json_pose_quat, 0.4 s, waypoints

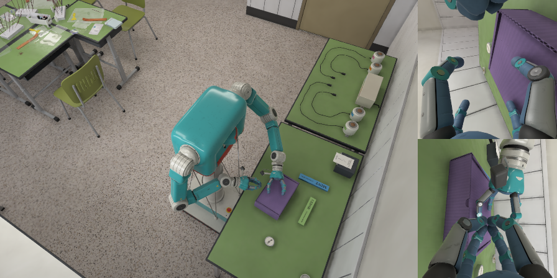R 349 -25 907, 82 50 -29, 57 -62 53, 5, tips 0 -9 124, 9 0 123, 0 9 124, -8 0 124. L 455 -12 900, 40 -85 -34, -69 -4 -72, 100, tips 0 57 123, 56 0 124, 0 -56 123, -59 0 123. Base. Camera 523 -735 2501, -32 44 -84, 84 54 -4
{"right": {"position": [0.349, -0.025, 0.907], "rotation": [0.014, 0.677, 0.434, 0.594], "gripper": 0.005, "thumb": [0.000, -0.009, 0.124], "index": [0.009, 0.000, 0.123], "middle": [0.000, 0.009, 0.124], "ring": [-0.008, 0.000, 0.124]}, "left": {"position": [0.455, -0.012, 0.900], "rotation": [0.076, 0.441, -0.689, 0.570], "gripper": 0.100, "thumb": [0.000, 0.057, 0.123], "index": [0.056, 0.000, 0.124], "middle": [0.000, -0.056, 0.123], "ring": [-0.059, 0.000, 0.123]}, "base": [0.000, 0.000, 0.000]}

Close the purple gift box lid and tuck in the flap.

{"right": {"position": [0.350, -0.025, 0.907], "rotation": [0.014, 0.677, 0.433, 0.595], "gripper": 0.003, "thumb": [0.000, -0.008, 0.123], "index": [0.008, 0.000, 0.123], "middle": [0.000, 0.008, 0.123]}, "left": {"position": [0.453, -0.012, 0.897], "rotation": [0.068, 0.433, -0.689, 0.578], "gripper": 0.104, "thumb": [0.000, 0.061, 0.123], "index": [0.056, 0.000, 0.123], "middle": [0.000, -0.057, 0.123], "ring": [-0.057, 0.000, 0.123]}}
